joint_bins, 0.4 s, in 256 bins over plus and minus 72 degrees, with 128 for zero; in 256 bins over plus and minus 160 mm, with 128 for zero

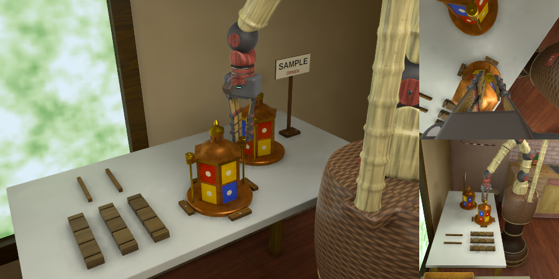R joints -22 -3 39 110 -1 33 83, 430 156 967, 2 0 -100, -87 -49 -1, 22. Torso joints 254. Base. Camera -402 743 1444, 78 -45 -43, -52 -86 -5

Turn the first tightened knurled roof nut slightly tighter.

128 128 128 128 128 128 128 66 128 128 128 128
